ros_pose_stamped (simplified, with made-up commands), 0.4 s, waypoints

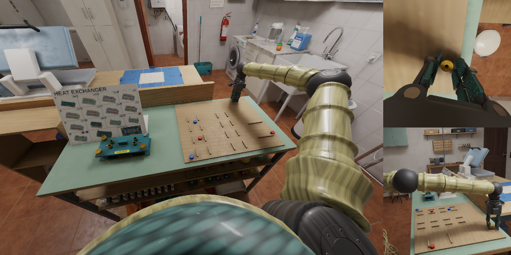R 842 -643 32, -1 1 -100, 92 -39 -1, 35. Base. Head -19 46. Camera 127 -28 597, 66 -23 -72, -33 -94 0
pose: {position: {x: 0.8417, y: -0.6428, z: 0.0318}, orientation: {x: -0.834, y: -0.552, z: 0.001, w: 0.007}}
gripper: {position: 0.0354}
base: {forward: 0.0000, left: 0.0000, turn_left: 0.000}
head: {pan: -0.337, tilt: 0.796}

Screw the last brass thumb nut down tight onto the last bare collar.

pose: {position: {x: 0.8411, y: -0.6428, z: 0.0304}, orientation: {x: -0.834, y: -0.552, z: -0.002, w: 0.003}}
gripper: {position: 0.0164}
base: {forward: -0.0001, left: 0.0000, turn_left: 0.000}
